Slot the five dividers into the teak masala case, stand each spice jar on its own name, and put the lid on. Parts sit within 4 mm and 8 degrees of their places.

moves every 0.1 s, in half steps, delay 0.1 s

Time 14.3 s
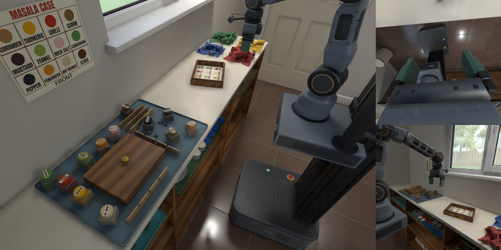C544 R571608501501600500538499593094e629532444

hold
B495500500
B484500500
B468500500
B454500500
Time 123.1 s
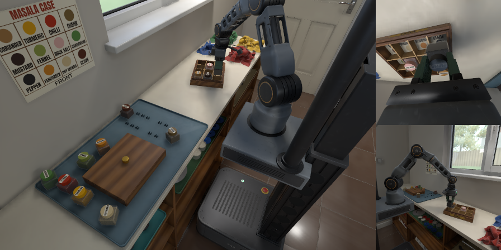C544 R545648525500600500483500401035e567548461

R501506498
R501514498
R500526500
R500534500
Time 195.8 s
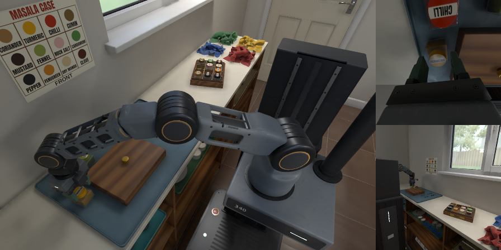C544 R415663340500600500531500595047e494584345

R500510500
R500506500500500500479
R500500500
hold
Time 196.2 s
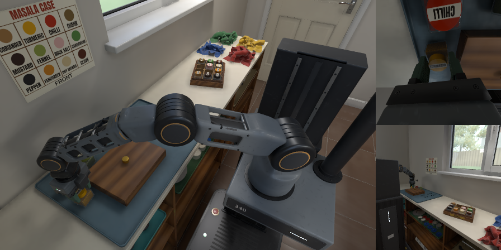C544 R415665340500600500531500595039e494585345

hold
hold
R500490500
R500478500
R500460500
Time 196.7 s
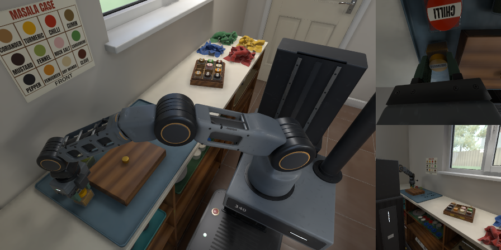C544 R415665340500600500531500595035e494585345

R501444502
R506434514
R514436531500498500500
R528448556
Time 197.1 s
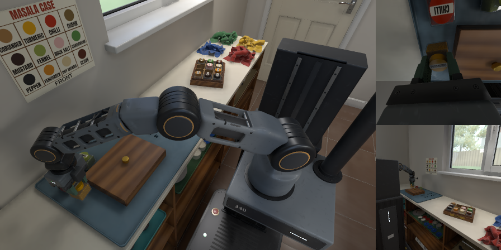C544 R415654341500600500531500595035e496579345

R540462581500498500500
R550476603501496498500
R555484615501496498500
R558490620500496500500
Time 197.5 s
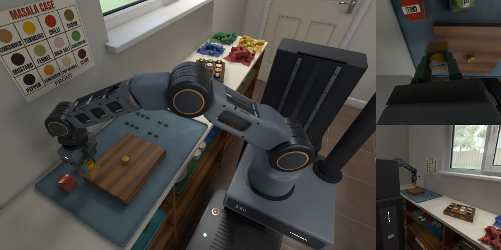C544 R424645360500600500528500596035e504564355

R560490622500496500500
R560492620502496499500
R560494620502496499500
R558496620500496500500
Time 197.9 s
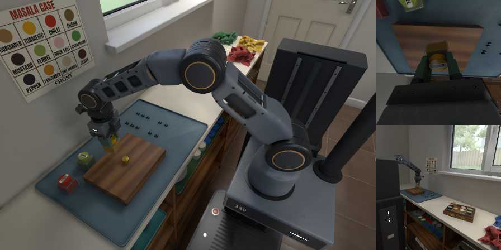C544 R437644385500600500526500597035e512557366

R560498620500496500500
R560498620500496500500
R560498620502496499500
R560498622502496499500
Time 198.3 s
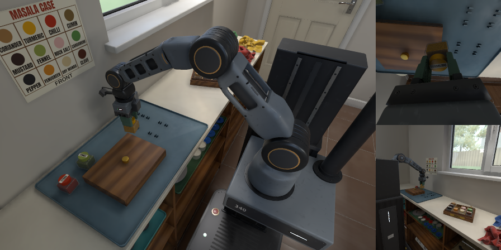C544 R448643407500600500523500597035e517556374

R558498622500496500500
R558500622500496500500
R560502620502496501500
R560506620502496501500
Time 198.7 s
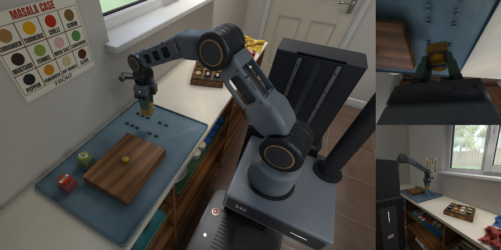C544 R462643436500600500520500598035e523559388

R560506620500496500500
R558508620501496498500
R555508615502496499500
R548510598
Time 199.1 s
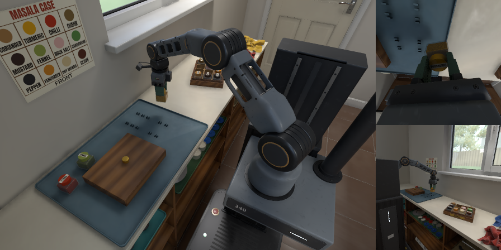C544 R473644458500600499517500599035e526566398

R539512577500498500500
R525512551500498500500
R514508531
R505504512
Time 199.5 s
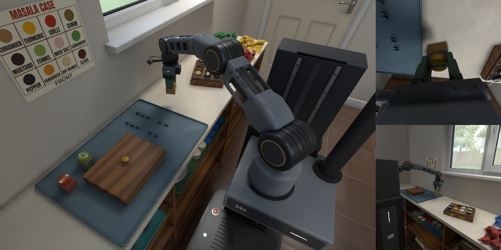C544 R482647475500600500515500599035e528577408

hold
R500500500
hold
hold
hold
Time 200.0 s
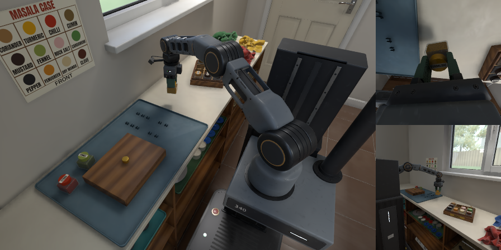C544 R482647477501600500515500599035e528578408

B494500500
B483500500
R503500503 B470500500
B459500499
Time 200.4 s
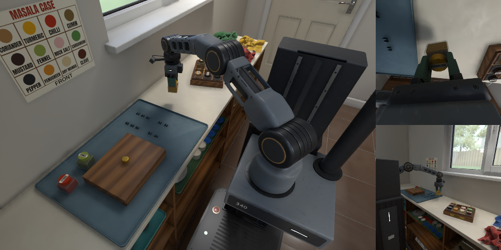C544 R484647480501600500515500599035e530578411

B450500499
B442500498
B436500498
B432500498
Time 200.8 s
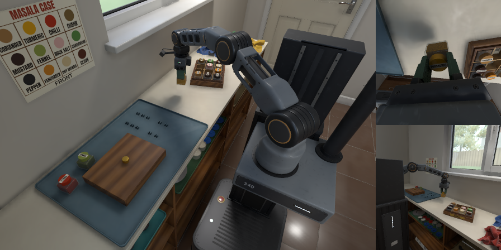C544 R495647500501600500515500599035e539578428

B432500498
B434500498
B439500498
B446500499
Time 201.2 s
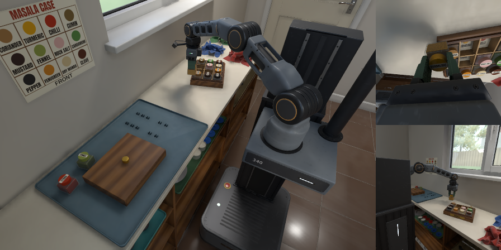C544 R509647525500600500516500599035e553578453

B454500499
B465500499
B477500500
B490500500
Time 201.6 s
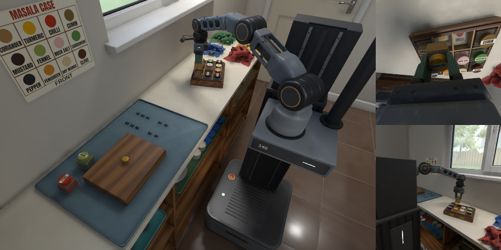C544 R518647541500600500516500599035e562578471

hold
hold
hold
hold
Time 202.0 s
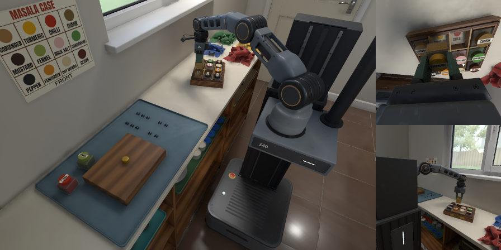C544 R518647542501600500516500599035e564578473

R501506502
R503514505502502501500
R505526505
R503536505
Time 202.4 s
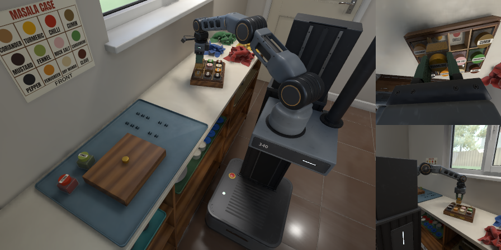C544 R519650543500600501517499599035e564579474

R501542502
R499540502
R501540498
R500540500
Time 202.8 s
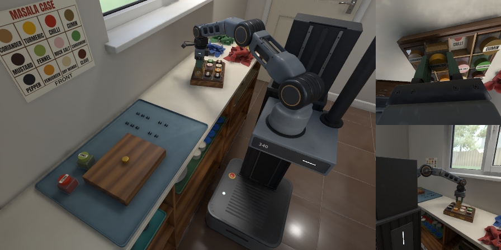C544 R519658543500600501517499599035e563582475

R500532500
R500522500
R500510500
R501504498500500500510
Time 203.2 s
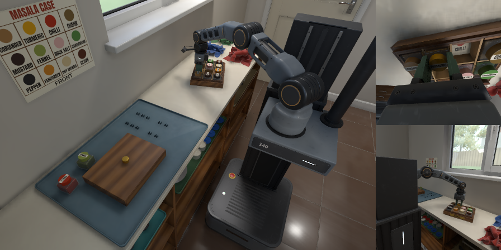C544 R519664543500600501517499599035e562585476

R500500500500500500508
hold
hold
hold
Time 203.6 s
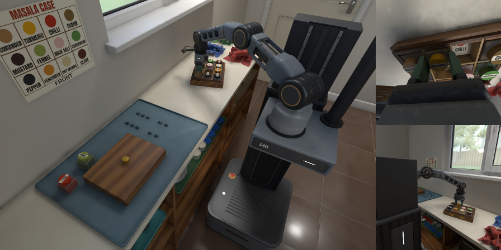C544 R519664543500600501517499599045e562585476

hold
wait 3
R500494500
R501486498
R499474498
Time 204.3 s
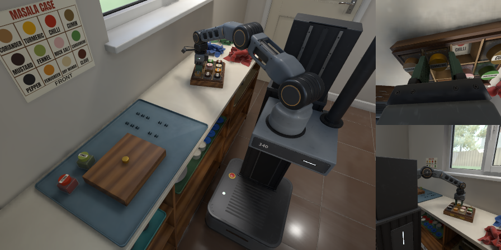C544 R519664543500600501517499599043e562585476

R496464493
R483460479500502500500
R472464459500504500500
R454472433500504500500
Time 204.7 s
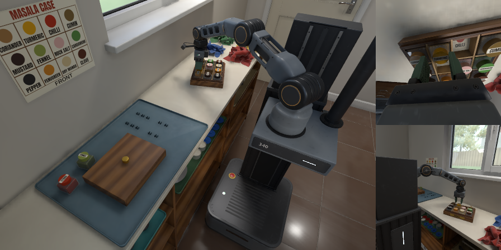C544 R518657541500600501518499598043e562581474

R439480413500506500503
R428486399498506499500
R425492394498506499505
R424496392500506500500
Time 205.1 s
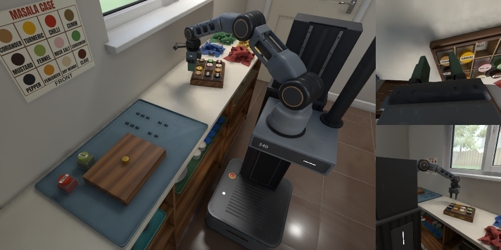C544 R506653524500600501521499598043e558571465

R423498389500506500500
R423500389498506499500
R424502392498508499503
R425502390499508502500
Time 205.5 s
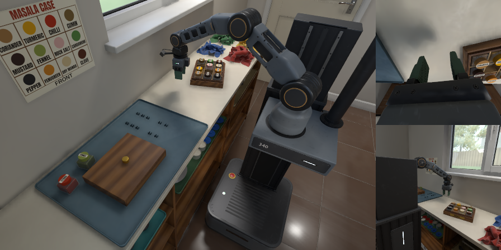C544 R488652499501600501527499596051e549567451

R425504390499506502500
R425506390498506499500
R424510392498506499500
R424512392500506500500
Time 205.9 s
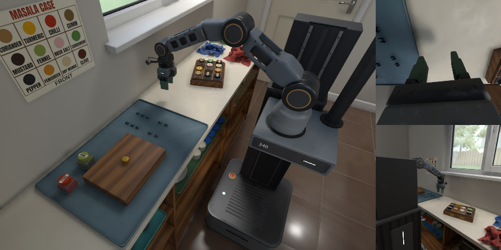C544 R472653476501600500532499595051e541570441

R427514395500506500500
R436514408500506500500
R449514428499504502500
R468512452498504501500
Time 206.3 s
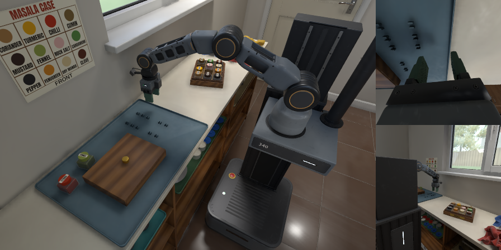C544 R459656457501600501535499594051e534577434

R481510472
R491506489
hold
hold
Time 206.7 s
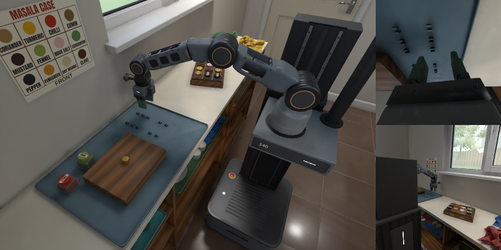C544 R453658450501600500537500593051e531582431

hold
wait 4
B502500500
B508500500
R500500500 B517500500
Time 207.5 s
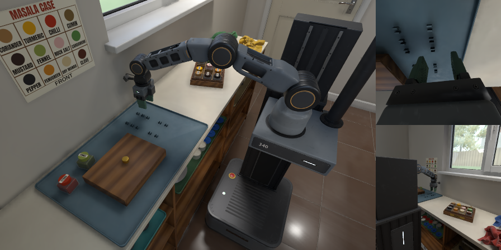C544 R453658450500600500537500593051e531582431

B527500500
B536500501
B544500501
B551500501
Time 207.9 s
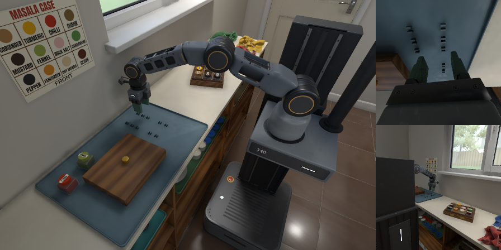C544 R449658441500600500537500593051e527582422

B557500501
B563500501
B567500502
B571500502
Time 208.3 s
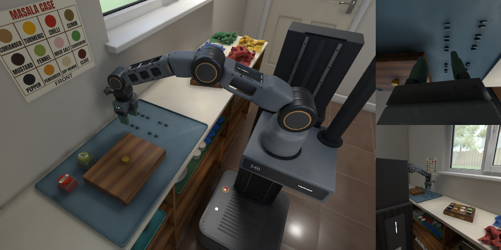C544 R436658417500600500537500593051e512582395

B572500502
B573500501
B572500501
B570500501
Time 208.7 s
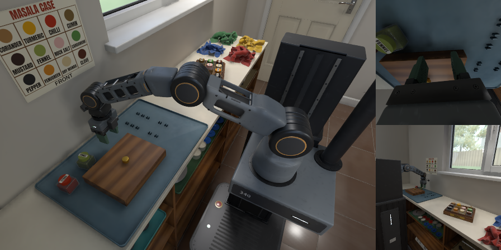C544 R423658393500600500536500593051e501582374

B566500501
B561500501
B556500501
B549500501
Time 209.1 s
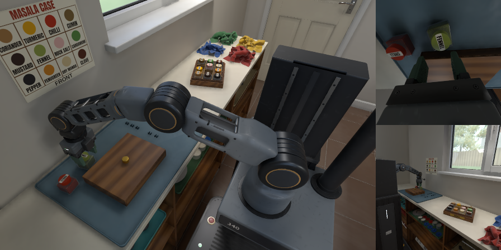C544 R410658368500600500536500593051e488582350

B542500501
B533500501
B524500501
B515500500
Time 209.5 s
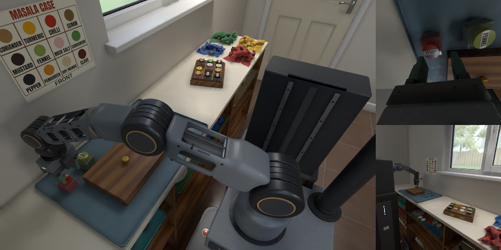C544 R401658352501600500536500593051e479582333

hold
hold
hold
hold
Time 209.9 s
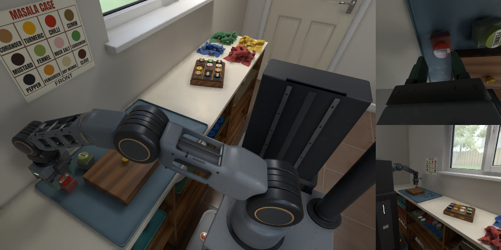C544 R399658348500600500536500593051e478582330

hold
hold
hold
R497502503
R493504509
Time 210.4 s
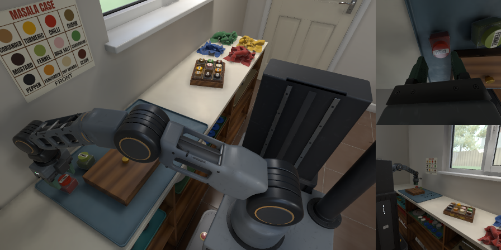C544 R399658348500600500536500593051e478582330

R492510512
R492516512500500500496
R493522509
R496526505500500500494
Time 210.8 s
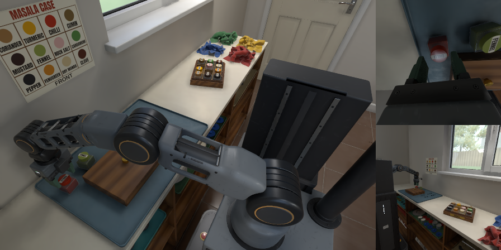C544 R398660351501600500536500593051e477585331

R499524502
R500518500
R500510500
R500504500502498501481
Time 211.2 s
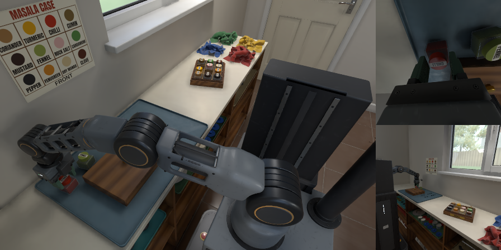C544 R398665351501600500536500593045e476589332

R500500500
R500498500500500500500
hold
R500498500
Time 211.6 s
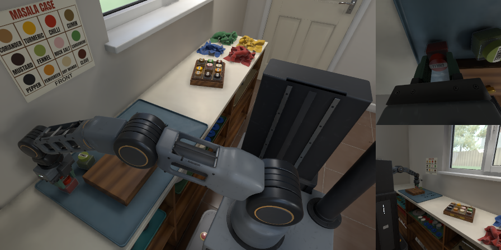C544 R398665351501600500535499594035e476589332

R500490500
R500478500
R500456500
R501440502500502500500
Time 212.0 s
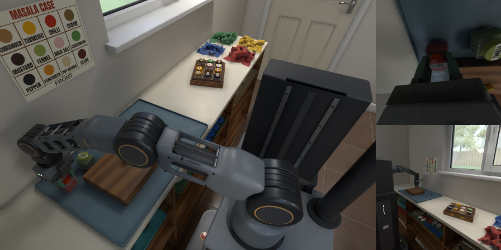C544 R398663351501600500535500594035e476588331

R508434510500512500500
R516436523500524500500
R528450541500542500500
R538464556500558500500
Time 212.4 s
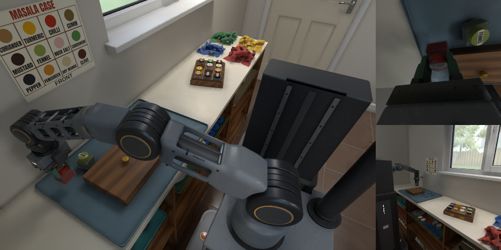C544 R400649355500600500546500589035e480578333

R547478569500572500500
R552484576500578500500
R555488579500582500500
R554490581500582500500
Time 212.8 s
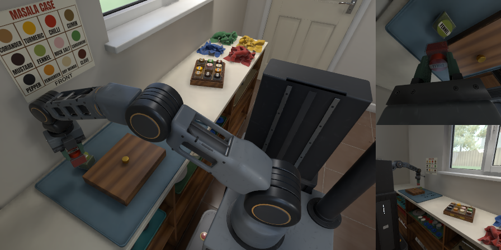C544 R410645369500600500585500553035e486571340

R554492581501582498500
R555496579501582498500
R555498579500584500500
R555496579500584500500
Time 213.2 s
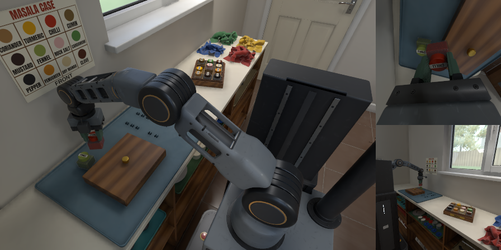C544 R421643386501600500600500496035e492567347

R555498579500582500500
R555498579500582500500
R555500579500582500500
R554500581500582500500
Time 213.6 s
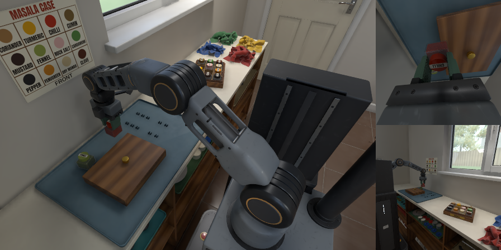C544 R431643401500600500584500446035e496567353

R554504581501582498500
R555506579501582498500
R555506579500582500500
R552508576502578501500
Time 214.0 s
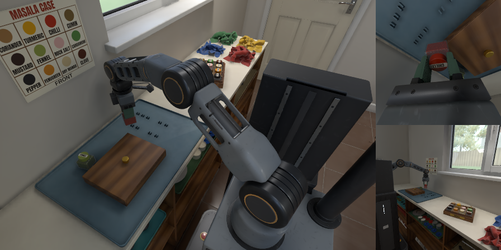C544 R443644418501600500538499408035e501570361

R547510569502566501500
R538514556500550500500
R527512538500530500500
R516508523501514498500
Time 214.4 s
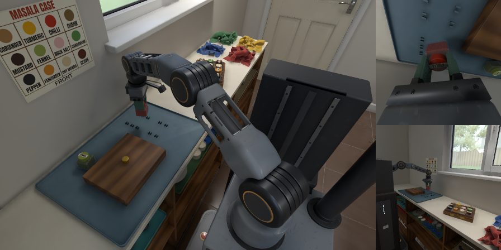C544 R454646433500600500488500401035e505577369

R508504510
R503500503500502500500
hold
hold
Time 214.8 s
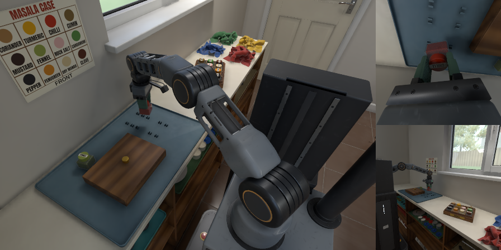C544 R455647435501600500484500401035e505578370

hold
hold
R499500498
R497500497
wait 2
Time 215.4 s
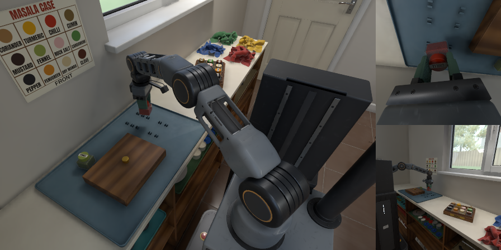C544 R455647435500600500484500401035e505578370

hold
B498500500
B493500500
B485500500
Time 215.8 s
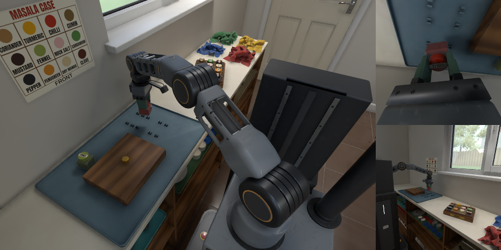C544 R455647435500600500484500401035e505578370

B477500500
B469500499
B462500499
B455500499
